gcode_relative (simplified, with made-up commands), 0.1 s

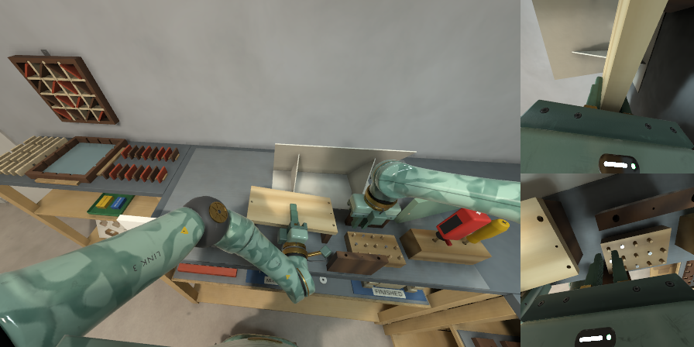R 441 -272 108, 0 -1 -100, -1 -100 1, 17. L 477 -69 107, 100 1 0, 0 15 -99, 18. Base. Head 5 46. Camera 130 6 626, 70 6 -72, 8 -100 0

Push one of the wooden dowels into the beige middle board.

T1 G91 G1 X-1.5 Y-0.3 Z-7.6
T2 G91 G1 X0.3 Y0.9 Z-0.5 A0.0 B0.0 C0.0 S0.3
